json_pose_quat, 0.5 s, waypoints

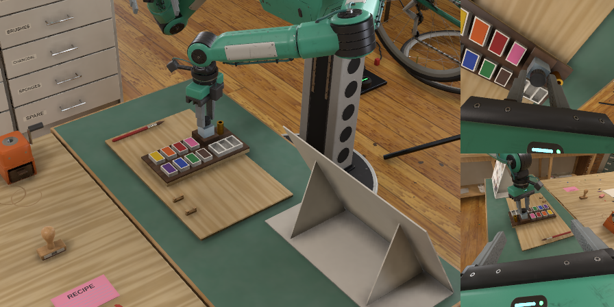R 528 -126 1075, 42 86 -31, 91 -37 19, 110. L 606 190 898, 0 0 -100, -95 -30 0, 35. Camera 1593 1439 1975, -52 -61 -60, -76 65 0
{"right": {"position": [0.528, -0.126, 1.075], "rotation": [0.259, -0.638, -0.497, -0.528], "gripper": 0.110}, "left": {"position": [0.606, 0.190, 0.898], "rotation": [0.002, -0.807, 0.591, 0.000], "gripper": 0.035}}

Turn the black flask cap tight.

{"right": {"position": [0.527, -0.126, 1.075]}, "left": {"rotation": [0.001, -0.996, 0.089, 0.001]}}
